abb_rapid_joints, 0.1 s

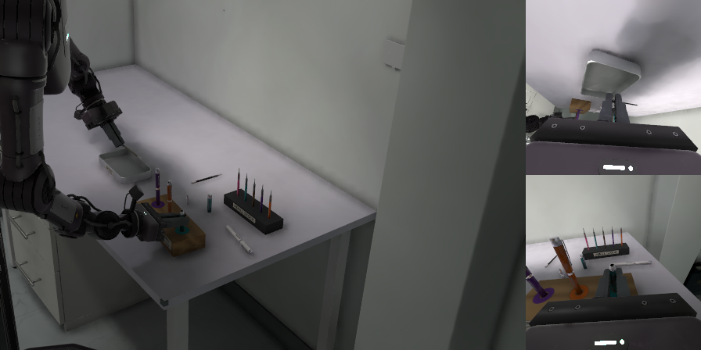R joints -5 8 -69 59 51 16 -151, 374 30 75, 92 33 -21, 34 -94 0, 9. L joints -39 67 -19 68 -13 43 -157, 236 487 70, 47 -52 -72, 74 67 0, 4. Torso joints 900. Base. Camera 204 -1386 998, 22 85 -48, 97 -22 6
T_ROB_R: MoveAbsJ [-5.4,7.8,-68.7,59.0,51.0,16.2,-150.7], vmax, fine, tool0;
T_ROB_R: g_MoveTo 9.5;
T_ROB_L: MoveAbsJ [-38.7,67.1,-18.7,68.0,-13.0,43.5,-157.4], vmax, fine, tool0;
T_ROB_L: g_MoveTo 4.4;
Set_torso [899.7];
Set_base [0.0,0.0,0.0];

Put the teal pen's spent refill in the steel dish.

T_ROB_R: MoveAbsJ [-5.4,7.8,-68.7,59.0,50.8,16.2,-150.6], vmax, fine, tool0;
T_ROB_R: g_MoveTo 0.1;
T_ROB_L: MoveAbsJ [-35.3,66.3,-21.4,65.9,-14.2,44.0,-158.9], vmax, fine, tool0;
T_ROB_L: g_MoveTo 0.0;
Set_base [-0.1,-0.2,0.0];
